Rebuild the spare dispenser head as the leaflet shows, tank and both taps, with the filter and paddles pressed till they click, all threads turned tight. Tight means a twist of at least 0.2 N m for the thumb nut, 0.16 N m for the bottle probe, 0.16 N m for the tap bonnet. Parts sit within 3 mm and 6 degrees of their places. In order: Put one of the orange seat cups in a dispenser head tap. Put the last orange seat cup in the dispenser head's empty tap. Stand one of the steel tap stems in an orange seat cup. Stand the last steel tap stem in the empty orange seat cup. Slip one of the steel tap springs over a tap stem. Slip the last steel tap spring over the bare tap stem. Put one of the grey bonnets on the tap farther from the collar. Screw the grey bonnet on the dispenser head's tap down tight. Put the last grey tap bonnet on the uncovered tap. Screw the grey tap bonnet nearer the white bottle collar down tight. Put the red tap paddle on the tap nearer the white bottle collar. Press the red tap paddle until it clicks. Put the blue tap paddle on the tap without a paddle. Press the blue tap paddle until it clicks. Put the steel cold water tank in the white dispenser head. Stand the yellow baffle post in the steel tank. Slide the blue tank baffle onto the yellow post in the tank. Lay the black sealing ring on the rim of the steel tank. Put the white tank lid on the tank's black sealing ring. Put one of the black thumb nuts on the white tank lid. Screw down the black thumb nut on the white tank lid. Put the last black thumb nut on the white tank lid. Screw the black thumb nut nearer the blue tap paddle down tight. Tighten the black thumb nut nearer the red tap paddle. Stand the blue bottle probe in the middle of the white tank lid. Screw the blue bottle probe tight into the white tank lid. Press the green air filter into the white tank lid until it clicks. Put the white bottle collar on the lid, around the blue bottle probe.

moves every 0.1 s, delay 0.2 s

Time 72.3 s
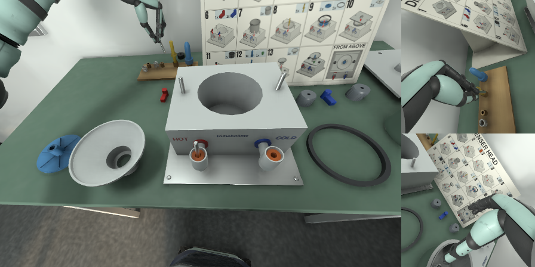C556 R586515293500600500470500596081t513490603i518589604m503590605e624510217 L468539358500600500413500451000t512466604i519462604m505458605e410522290

L528484454499517499500e500492498
L528486454499516499500e502492499
L528488454499516500500
L529490454499515500500
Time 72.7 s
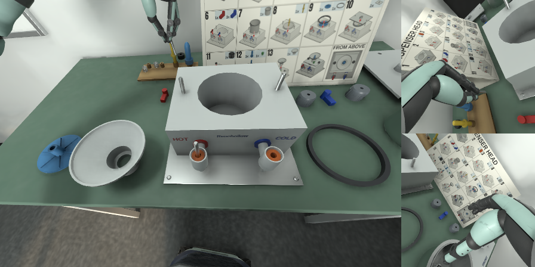C556 R586515294500600500470500596081t513490603i518589604m503590605e624510217 L480532338500600501403500474000t513465604i520461604m505458605e409519289

L529491453499515500500
L529492453499515499500
L529493453499515499500
L529494452499516500500
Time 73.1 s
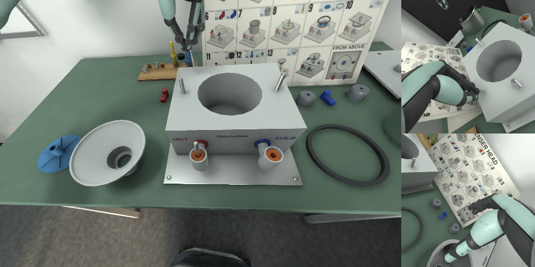C556 R586515294500600500470500596081t513490603i518589604m503590605e624510217 L495529316500600501400500500000t512465604i520461604m505458605e412516290

L529496453499516500500
L529499453499517500500
L529500453499517500500
L527502455499518500500
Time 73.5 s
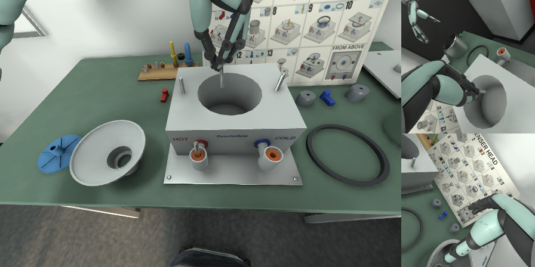C556 R586515294500600500470500596081t513490603i518589604m503590605e623510217 L506528298499600501402499521000t512465604i520461604m505458605e420515292

L525506459499519499500
L521510466499519499500
L516512473499518500500
L510514481499515500500
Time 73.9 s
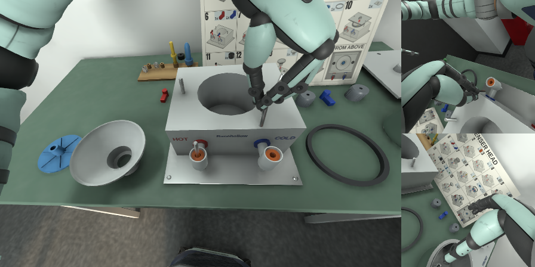C555 R586515294500600500470500596081t513490603i518589604m503590605e623510217 L518532280499600500414499551000t512465604i520461604m505458605e433516295

L505514489500510500500
L501508495500505499500
hold
hold
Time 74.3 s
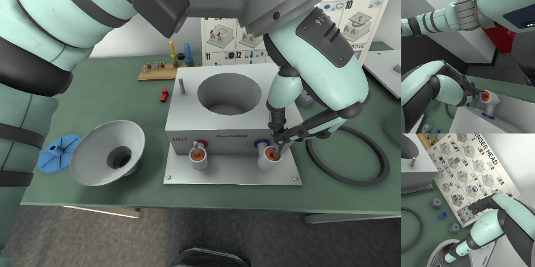C556 R586515294500600500470500596081t513490603i518589604m503590605e623510217 L521537276499600500421499561000t512465604i520461604m505458605e438520296

hold
L500498498505500501500
L500498498510500503500
L499498497512500503500
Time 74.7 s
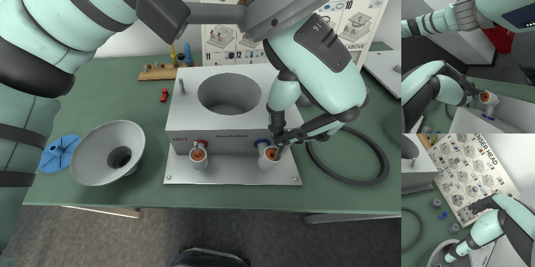C556 R586515294500600500470500596081t513490603i518589604m503590605e623510217 L521537275498600505421495562000t512465604i520461604m505458605e438520296

L499498498511500502500
L499498499507500501500
hold
hold
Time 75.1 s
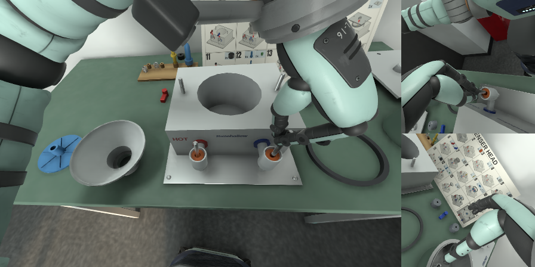C555 R586515294500600500470500596081t513490603i518589604m503590605e623510217 L521536276495598518422485560000t512465604i520461604m505458605e440515295

L498500499502500497500
L497501498503500496500
L497502498502500497500
L499503499
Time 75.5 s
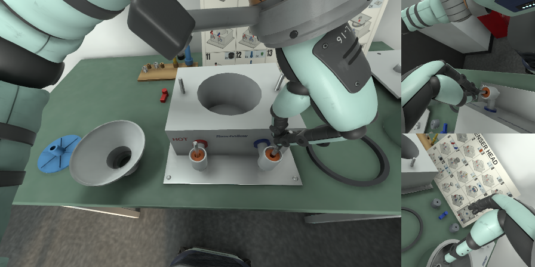C556 R586515294500600500470500596081t513490603i518589604m503590605e623510217 L521537275498598520421486560000t512465604i520461604m505458605e438516295

L500503500
hold
L498500499
hold
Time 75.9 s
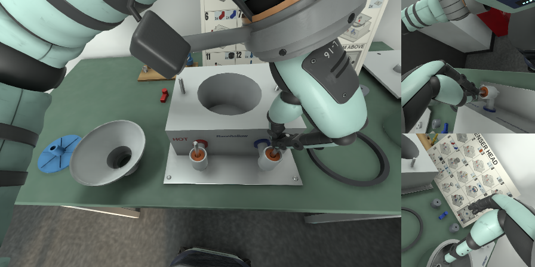C556 R586515294500600500470500596081t513490603i518589604m503590605e623510217 L521539276499598521421487560000t512465604i520461604m505458605e438517295

hold
hold
L500503499
L500507498
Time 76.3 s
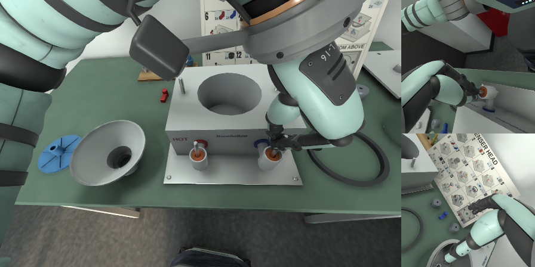C556 R586515294500600500470500596081t513490603i518589604m503590605e623510217 L521539276499598521421487560000t512465604i520461604m505458605e438517295

hold
L499500499
hold
hold
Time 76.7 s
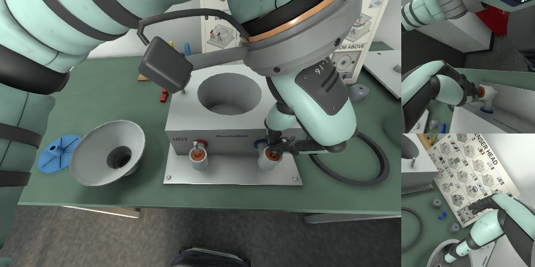C556 R586515294500600500470500596081t513490603i518589604m503590605e623510217 L521541275499598521421487560000t512465604i520461604m505458605e438519296

hold
Lt500502500i501496501m500497500
Lt500509501i502488502m500489501
Lt500514500i500485501m500486500
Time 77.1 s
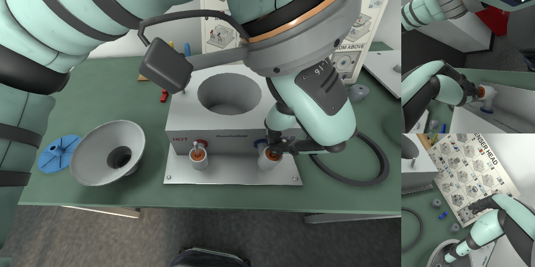C556 R586515294500600500470500596081t513490603i518589604m503590605e623510217 L521541275499598521421487560000t513465604i520461604m505457605e438519296

Lt500513500i500483500m500486500
Li499485500m500489500
Li499489499m500493500
Li500497500m500499500
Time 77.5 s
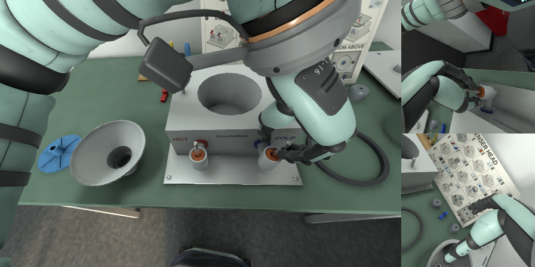C556 R586515294500600500470500596081t513490603i518589604m503590605e623510217 L521541275499598521421487560026t512479604i520441605m505440605e438519296

L499497499i500501500
L499487499m500502500
L498478500500499500500t500501500i500501500m501500500
L495476505499494500500t500501500i500499500m500499500
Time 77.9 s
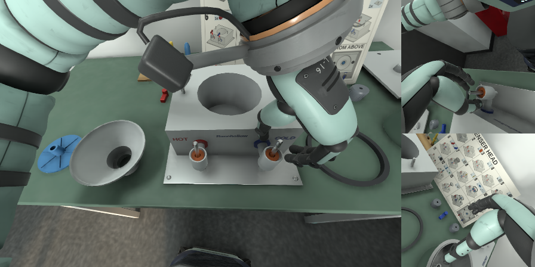C556 R586515294500600500470500596081t513490603i518589604m503590605e623510217 L521539275499598521421487560027t513480604i520440605m505440605e438517295

L491478511499489500500i500499500
L486484518499485500500
L482489524498483499500
L479493530498482499500
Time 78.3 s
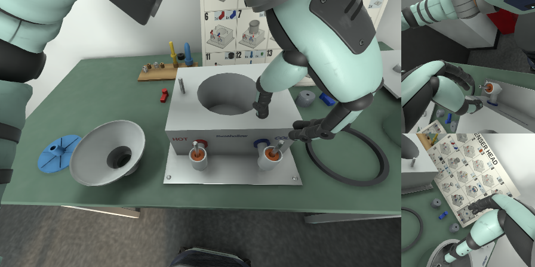C555 R586515294500600500470500596081t513490603i518589604m503590605e623510217 L517530280496598519413487547029t512481604i520440605m505440605e433511293

L476495535498481499500
L472497538498481499500
L470498541498482499500
L469500543499482499500
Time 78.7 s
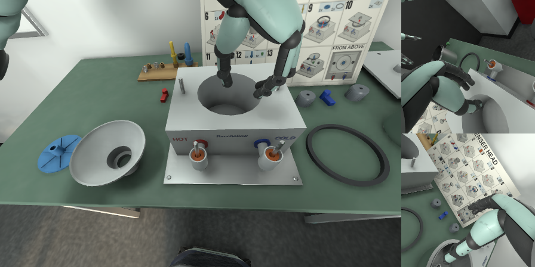C556 R586515294500600500470500596081t513490603i518589604m503590605e623510217 L507529295493599513403490521029t512481604i520440605m505439605e422512291

L469501544499482499500
L469502544499483499500
L468504544499484499500
L468505544499484499500e489504497
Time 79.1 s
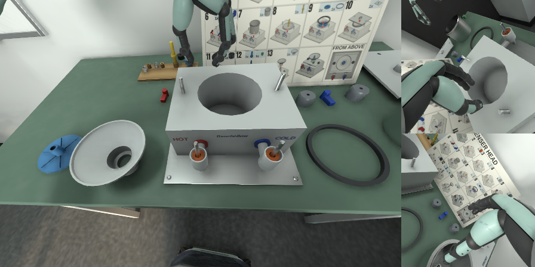C556 R586515294500600500470500596081t513490603i518589604m503590605e624510217 L494530315492599508400493495029t512481604i520440605m505439605e412515289

L469506544500484499500
L470506543500484499500
L469508543500483499500
L469510543500483498500
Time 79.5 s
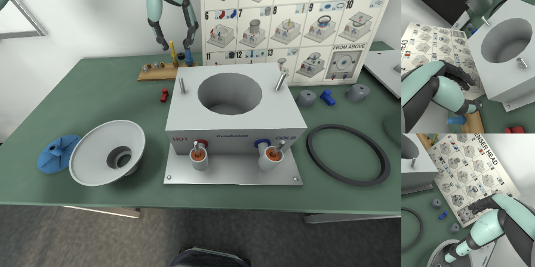C556 R586515294500600500470500596081t513490603i518589604m503590605e624510217 L480533335493600504405494471029t512481604i520440605m505439605e407517288

L470512543500482498500
L472514541501482498500
L473515539501482498500
L475516535501481499500
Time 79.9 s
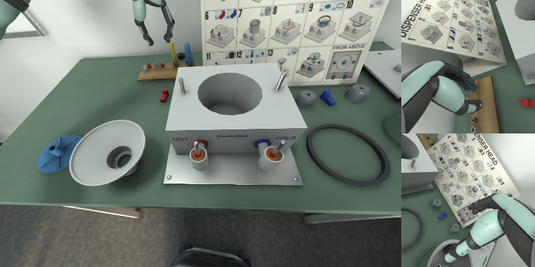C556 R586515294500600500470500596081t513490603i518589604m503590605e624510217 L467539354495600501416496446029t512481604i520440605m505439605e407520288

L478517531501481499500
L483519525501481498500
L487520519501482498500
L491519513501486498500
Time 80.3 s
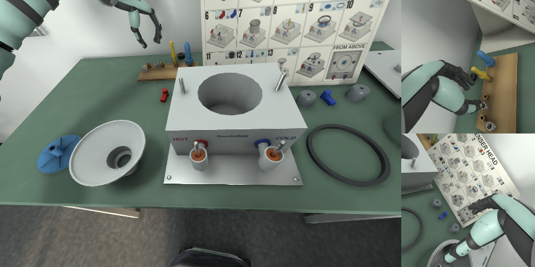C556 R586515294500600500470500596081t513490603i518589604m503590605e624510217 L457547368498600499435498424029t512481604i520440605m505439605e408524290

L495518507501491499500
L498510502501496500500
hold
hold
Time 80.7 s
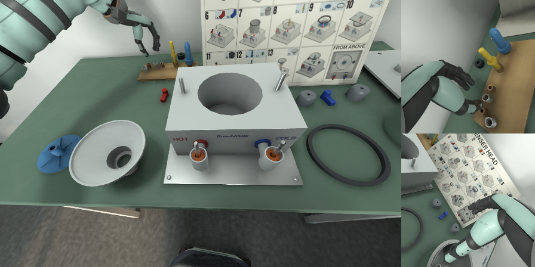C556 R586515294500600500470500596081t513490603i518589604m503590605e624510217 L454554372500600500447500415029t512481604i520440605m505439605e407527290

hold
hold
L500510498
L501521498
L501521498
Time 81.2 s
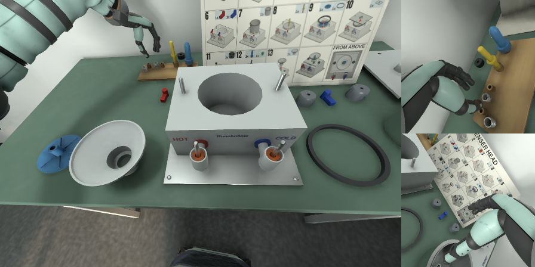C556 R586515294500600500470500596081t513490603i518589604m503590605e624510217 L454557372499600500447500415029t512481604i520440605m505439605e406528290

L500516499e500506500
L499508499
hold
hold
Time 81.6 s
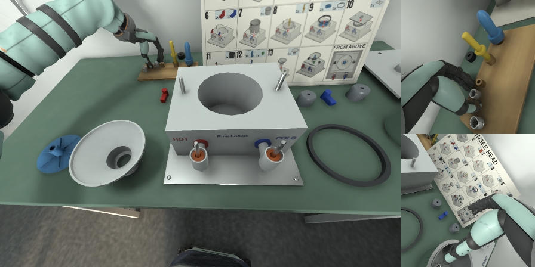C556 R586515293500600500470500596081t513490603i518589604m503590605e624510217 L454564372500600500447500415029t512481604i520440605m505439605e405530289

L500498498t500498500i500502500m500503500
Lt500495500i500505500m500505500
Lm500505500
Lt500496500i500505500m500505500
Lt500496500i500505500m500505500
